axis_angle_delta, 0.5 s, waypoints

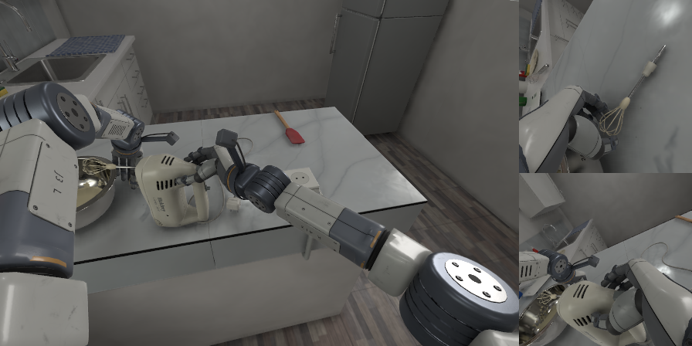R 414 370 163, -32 85 -41, 93 37 3, 44, tips 15 18 124, 21 77 125, 4 77 125, -13 75 122, -27 73 109. L 429 606 25, -32 8 -94, -65 -75 16, 31, tips 15 -23 124, 21 -71 126, 4 -68 125, -13 -63 122, -28 -65 109. Camera 116 39 508, 68 35 -65, 46 -89 0

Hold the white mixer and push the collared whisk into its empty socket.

right position: -0.1 0.0 0.0; rotation: -0.30 0.56 0.77 0.1; gripper: 2.8; thumb: 0.2 3.3 -0.9; index: -0.1 -1.9 -0.4; middle: 0.1 -1.1 -0.3; ring: 0.1 -0.5 -0.1; little: 0.0 0.0 0.0
left position: 2.2 -0.9 4.4; gripper: 1.4; thumb: 0.3 -3.1 -1.1; index: -0.1 2.1 -0.6; middle: 0.0 0.9 -0.3; ring: 0.0 0.0 0.0; little: 0.0 0.0 0.0
